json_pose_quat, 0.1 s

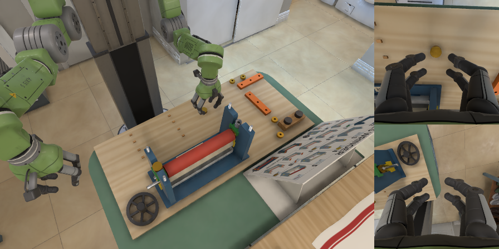R 516 -357 263, 0 1 -100, -20 -98 0, 33, tips 18 -25 147, 18 24 146, -18 24 147, -18 -24 146. L 390 169 64, 0 0 -100, -1 100 0, 44, tips 19 30 146, 18 -30 146, -18 -29 146, -18 30 146. Base. Camera 851 -181 800, -48 26 -83, 51 86 -3
{"right": {"position": [0.516, -0.357, 0.263], "rotation": [0.003, -0.995, 0.100, 0.000], "gripper": 0.033, "thumb": [0.018, -0.025, 0.147], "index": [0.018, 0.024, 0.146], "middle": [-0.018, 0.024, 0.147], "ring": [-0.018, -0.024, 0.146]}, "left": {"position": [0.390, 0.169, 0.064], "rotation": [0.001, -0.006, 1.000, -0.001], "gripper": 0.044, "thumb": [0.019, 0.030, 0.146], "index": [0.018, -0.030, 0.146], "middle": [-0.018, -0.029, 0.146], "ring": [-0.018, 0.030, 0.146]}, "base": [0.000, 0.000, 0.000]}

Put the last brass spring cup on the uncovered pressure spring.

{"right": {"position": [0.517, -0.357, 0.263], "gripper": 0.032, "thumb": [0.018, -0.024, 0.147], "index": [0.018, 0.024, 0.147], "middle": [-0.018, 0.025, 0.147], "ring": [-0.018, -0.024, 0.147]}, "left": {"position": [0.392, 0.167, 0.053], "index": [0.018, -0.029, 0.146], "ring": [-0.018, 0.029, 0.146]}}
